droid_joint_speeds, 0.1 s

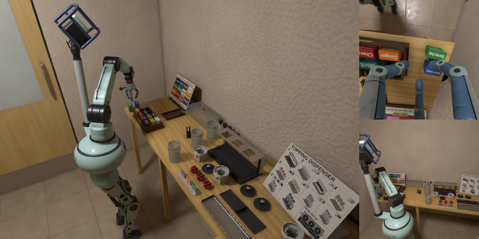R joints -55 46 76 -4 56 -10, 348 494 147, 0 -1 -100, 39 92 -1, 48, tips 0 -32 146, 28 16 146, -27 17 146. Torso joints 318. Base. Camera -169 -1472 1130, 38 76 -53, 88 -47 -5

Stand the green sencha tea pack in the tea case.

[-0.11, 0.27, -0.45, 0.02, 0.21, 1.86, 0.66, 0.000, 0.000, 0.000, 0.000, 0.000, 0.000, 0.000, 0.000, 0.000, 0.000, 0.000, 0.000, 0.00]
